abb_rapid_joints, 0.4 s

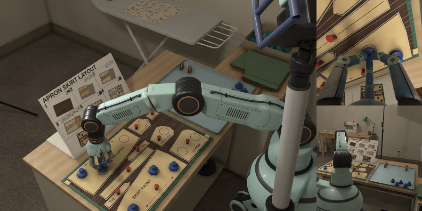R joints -34 62 46 -6 65 6, 545 379 54, -1 -1 -100, 87 50 -1, 12, tips 0 -14 146, 12 7 146, -12 8 146. Torso joints 260. Base. Camera -141 919 1126, 45 -60 -67, -80 -60 0
MoveAbsJ [-33.7,62.1,46.4,-5.7,65.0,5.8], vmax, fine, tool0;
g_MoveTo 11.8;
Set_thumb [0.0,-14.0,146.3];
Set_index [11.6,7.0,145.8];
Set_middle [-11.7,7.8,146.5];
Set_torso [259.6];
Set_base [0.0,0.0,0.0];

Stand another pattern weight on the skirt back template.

MoveAbsJ [-33.7,63.0,46.2,-5.7,64.3,5.8], vmax, fine, tool0;
g_MoveTo 0.2;
Set_thumb [0.0,2.6,137.5];
Set_index [-6.3,-3.2,134.8];
Set_middle [7.4,-6.0,133.5];
Set_base [0.0,0.2,0.0];
